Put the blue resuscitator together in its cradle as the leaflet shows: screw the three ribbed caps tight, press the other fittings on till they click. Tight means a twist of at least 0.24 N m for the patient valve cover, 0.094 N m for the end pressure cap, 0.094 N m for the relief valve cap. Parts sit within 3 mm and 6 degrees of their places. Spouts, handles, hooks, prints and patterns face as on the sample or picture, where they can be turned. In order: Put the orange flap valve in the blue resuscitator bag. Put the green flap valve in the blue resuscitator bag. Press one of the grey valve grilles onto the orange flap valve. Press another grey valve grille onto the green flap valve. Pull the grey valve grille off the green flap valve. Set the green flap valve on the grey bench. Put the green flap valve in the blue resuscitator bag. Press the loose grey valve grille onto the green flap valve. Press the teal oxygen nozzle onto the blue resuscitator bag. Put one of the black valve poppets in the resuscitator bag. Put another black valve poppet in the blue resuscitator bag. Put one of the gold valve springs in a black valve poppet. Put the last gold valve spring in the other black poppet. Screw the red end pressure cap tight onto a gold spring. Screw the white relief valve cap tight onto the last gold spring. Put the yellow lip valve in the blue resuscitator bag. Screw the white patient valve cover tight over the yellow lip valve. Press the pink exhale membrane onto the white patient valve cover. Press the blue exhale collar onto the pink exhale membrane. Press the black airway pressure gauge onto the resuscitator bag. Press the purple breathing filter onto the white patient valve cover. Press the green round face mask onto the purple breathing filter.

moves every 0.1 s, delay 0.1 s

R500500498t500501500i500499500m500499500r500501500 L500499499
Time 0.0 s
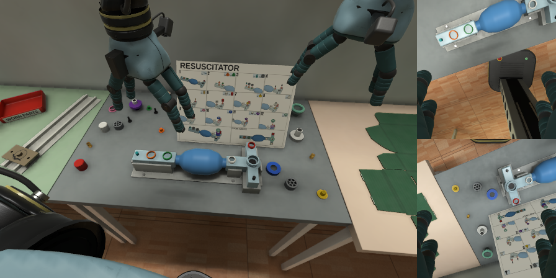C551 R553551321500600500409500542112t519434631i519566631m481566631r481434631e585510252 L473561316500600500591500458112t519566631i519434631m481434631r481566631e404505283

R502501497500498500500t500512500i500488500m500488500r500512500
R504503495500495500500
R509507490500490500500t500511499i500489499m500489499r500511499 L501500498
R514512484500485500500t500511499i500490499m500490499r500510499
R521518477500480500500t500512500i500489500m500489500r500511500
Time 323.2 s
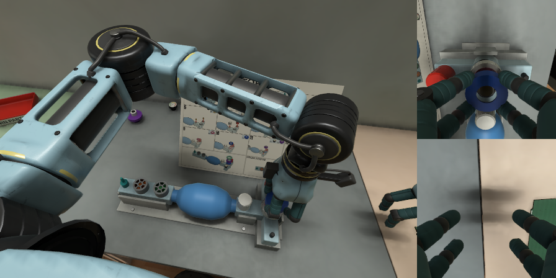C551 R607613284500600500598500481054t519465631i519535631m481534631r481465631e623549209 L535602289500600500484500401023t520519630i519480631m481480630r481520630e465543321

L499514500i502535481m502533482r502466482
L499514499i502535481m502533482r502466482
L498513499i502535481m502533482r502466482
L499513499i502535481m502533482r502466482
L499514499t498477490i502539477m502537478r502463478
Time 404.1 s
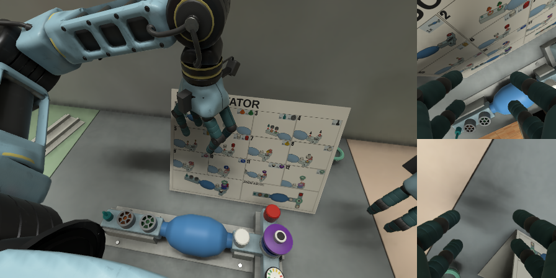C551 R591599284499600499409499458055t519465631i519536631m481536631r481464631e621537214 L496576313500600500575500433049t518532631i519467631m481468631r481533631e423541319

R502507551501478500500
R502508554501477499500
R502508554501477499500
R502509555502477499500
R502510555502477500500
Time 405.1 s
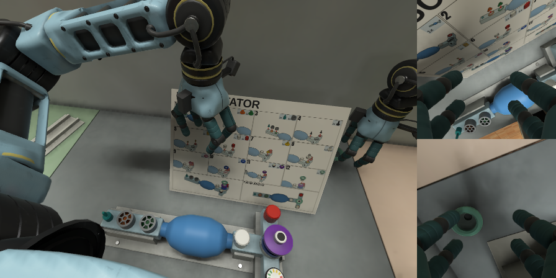C551 R594608327499600499455498411055t519465631i519535631m481536631r481464631e604542252 L496576313500600500575500433049t518532631i519467631m481468631r481533631e423541319

R501514514501488499500
R501508505501493499500
hold
hold
R500500499
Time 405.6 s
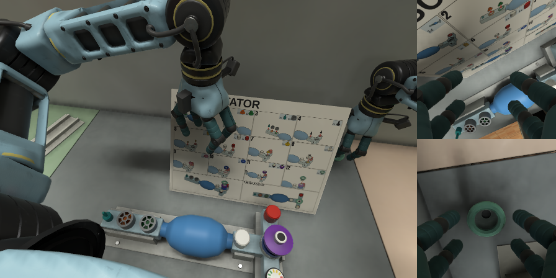C551 R594613334500600499471500404055t519465631i519535631m481536631r481464631e599547259 L496576313500600500575500433049t518532631i519467631m481467631r481533631e423541319

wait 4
R500499498
hold
hold
hold
R500502498500494500500
R499507499500489500500
R498514499500484500500
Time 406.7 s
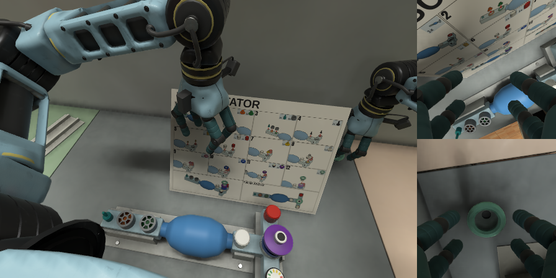C551 R594613334500600500472500404055t519465631i519535631m481536631r481464631e599547258 L496576313500600500575500433049t518532631i519467631m481467631r481533631e423541319

R498520499500484500500
R499520499501488500500
R500517499t500505500i500495500m500495500r500505500
R500509499
R499504499500499500500t500505500i500495500m500495500r500505500
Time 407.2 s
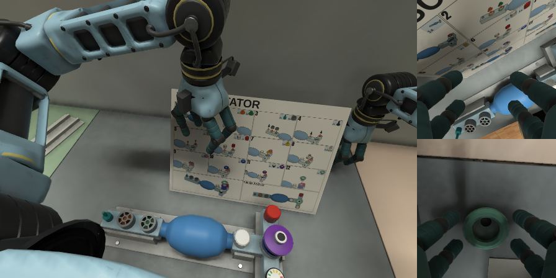C551 R594620334500600500491500400053t519466631i519535631m481535631r481465631e598550259 L496576313500600500575500433049t518532631i519467631m481467631r481533631e423541319

R499500498t500505500i500495500m500495500r500505500
R499499498500500500500t500505500i500495500m500495500r500505500
R500499498t500505500i500495500m500495500r500505500
Rt500505500i500495500m500495500r500505500
Rt500506499i500490498m500490498r500509498
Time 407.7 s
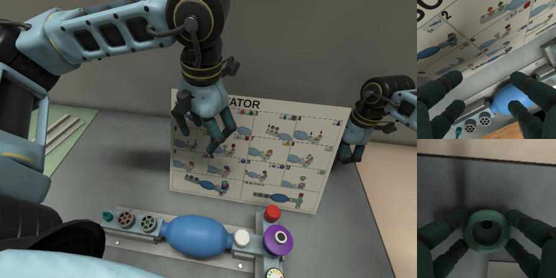C551 R594621334500600500492500400039t519473631i519528631m481528631r481472631e598551259 L496576313500600500575500433049t518532631i519467631m481467631r481533631e423541319

Rt500518493i500471489m500470488r500529489
Rt500530486i500456475m500455475r500544476
R500498499t500532484i500453470m500453470r500547471
R500493499
R500485497
R503474488500498500500e510484491
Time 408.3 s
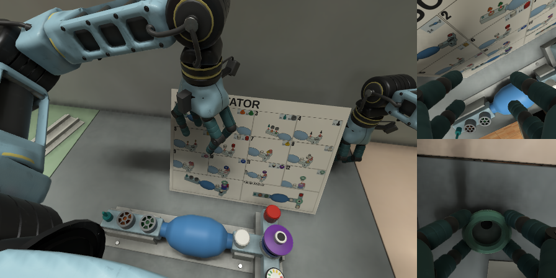C551 R594620334500600500492500400032t520477630i519525631m481525631r481475630e598551259 L496576313500600500575500433049t518532631i519467631m481467631r481533631e423541319

R507465477500496500500e520477479
R507460464500493500500e528473468
R503458455500491500500
R495460449499489500500
R487462448499488500500
